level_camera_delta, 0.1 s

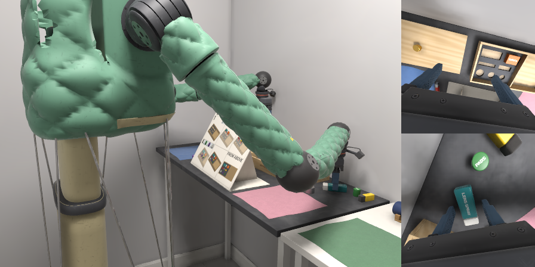R 533 510 1360, 1 100 0, -30 0 -95, 60. L 311 334 1829, 0 100 0, 43 0 -90, 110. Base. Camera 537, 0 21 98, 100 1 0

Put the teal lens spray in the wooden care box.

R500500500500500500460 L500500500 B500500500
